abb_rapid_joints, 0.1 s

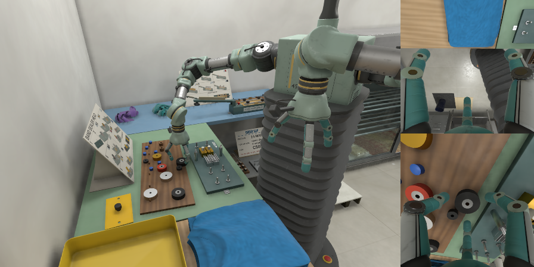R joints 53 75 -87 103 -128 72 53, 357 -458 46, 0 0 -100, -76 65 0, 76, tips 0 -46 147, 40 23 147, -40 23 147. L joints 99 33 -84 113 -119 120 -50, 436 122 360, 0 0 -100, 0 -100 0, 142, tips 0 82 147, 71 -41 147, -71 -41 147. Torso joints 497. Base. Camera 971 299 674, -63 -63 -46, -69 72 -4
T_ROB_R: MoveAbsJ [52.7,75.1,-86.7,103.3,-128.4,71.6,53.3], vmax, fine, tool0;
T_ROB_R: g_MoveTo 75.9;
T_ROB_R: Set_thumb [0.0,-46.2,146.8];
T_ROB_R: Set_index [39.7,23.0,146.6];
T_ROB_R: Set_middle [-39.7,22.8,146.7];
T_ROB_L: MoveAbsJ [99.5,32.9,-84.1,112.6,-119.2,119.8,-49.9], vmax, fine, tool0;
T_ROB_L: g_MoveTo 142.1;
T_ROB_L: Set_thumb [0.0,82.0,146.6];
T_ROB_L: Set_index [71.1,-41.1,146.5];
T_ROB_L: Set_middle [-71.1,-41.0,146.5];
Set_torso [497.2];
Set_base [0.0,0.0,0.0];

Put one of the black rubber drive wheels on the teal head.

T_ROB_R: MoveAbsJ [52.1,74.6,-86.8,102.7,-128.5,70.8,53.6], vmax, fine, tool0;
T_ROB_R: g_MoveTo 69.9;
T_ROB_R: Set_thumb [0.0,-41.2,146.8];
T_ROB_R: Set_index [35.7,20.0,146.6];
T_ROB_R: Set_middle [-35.6,20.7,146.7];
